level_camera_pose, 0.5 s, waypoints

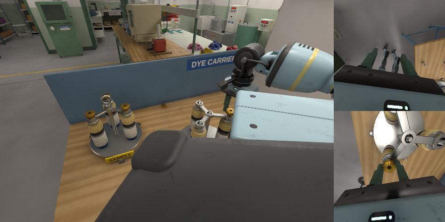R 250 354 458, 0 100 0, -64 0 77, 34. L -386 260 -190, 0 100 0, 11 1 99, 64. Base. Head -66 38. Camera 578, 0 61 79, 100 0 0
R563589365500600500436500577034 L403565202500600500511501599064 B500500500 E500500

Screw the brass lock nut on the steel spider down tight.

R562589365500600500540500591000
